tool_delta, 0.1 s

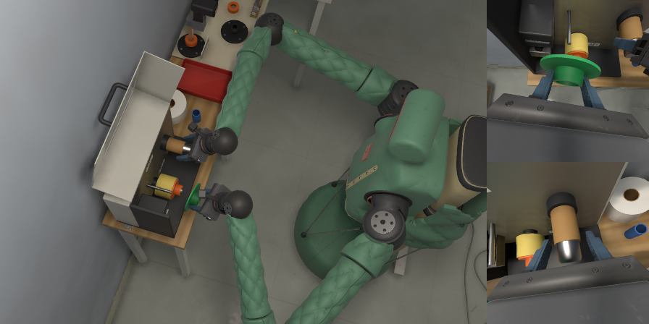R -103 1618 700, -65 73 19, 27 0 96, 67. L -48 1593 506, -60 74 30, 44 0 90, 51. Base. Camera 1768, 6 93 37, 100 -6 0

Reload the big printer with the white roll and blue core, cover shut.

R512499515500500500500 L500500500500500500490 B500500500
